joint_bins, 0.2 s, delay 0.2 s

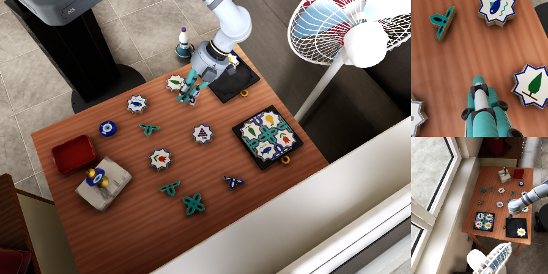R joints -45 36 66 60 -56 89 79, 587 34 46, -22 -51 -83, -96 -4 28, 12. Torso joints 720. Base. Camera 944 -285 836, -24 31 -92, 75 66 2

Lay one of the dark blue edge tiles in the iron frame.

112 139 117 149 124 99 117 0 128 128 128 128
